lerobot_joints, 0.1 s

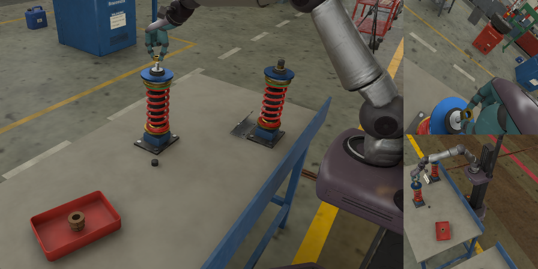R joints -10 44 -19 61 20 41 -11, 754 12 1082, 0 0 -100, 100 0 0, 8, tips 15 30 124, 15 63 125, 7 45 63, -10 43 56, -22 42 51. Torso joints 695. Base. Camera 65 869 1502, 42 -72 -55, -84 -54 7
{"j1.pos": -9.6, "j2.pos": 43.5, "j3.pos": -19.2, "j4.pos": 60.6, "j5.pos": 20.3, "j6.pos": 41.0, "j7.pos": -10.9, "grip.pos": 9, "thumb_x.pos": 14.8, "thumb_y.pos": 30.4, "thumb_z.pos": 123.9, "index_x.pos": 15.3, "index_y.pos": 62.8, "index_z.pos": 124.8, "middle_x.pos": 6.9, "middle_y.pos": 44.7, "middle_z.pos": 63.0, "ring_x.pos": -9.9, "ring_y.pos": 43.4, "ring_z.pos": 55.6, "little_x.pos": -21.9, "little_y.pos": 41.7, "little_z.pos": 50.8, "t1.pos": 695.3, "forward.pos": 0.0, "left.pos": 0.0, "turn_left.pos": 0.0}

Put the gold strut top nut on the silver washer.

{"j1.pos": -9.4, "j2.pos": 43.7, "j3.pos": -19.2, "j4.pos": 60.7, "j5.pos": 20.3, "j6.pos": 40.8, "j7.pos": -10.9, "grip.pos": 0, "thumb_x.pos": 15.7, "thumb_y.pos": 39.3, "thumb_z.pos": 121.4, "index_x.pos": 16.4, "index_y.pos": 54.5, "index_z.pos": 122.5, "middle_x.pos": 6.8, "middle_y.pos": 44.2, "middle_z.pos": 63.6, "ring_x.pos": -10.1, "ring_y.pos": 42.8, "ring_z.pos": 55.8, "little_x.pos": -21.4, "little_y.pos": 41.3, "little_z.pos": 51.1, "t1.pos": 695.3, "forward.pos": -0.1, "left.pos": 0.1, "turn_left.pos": 0.0}
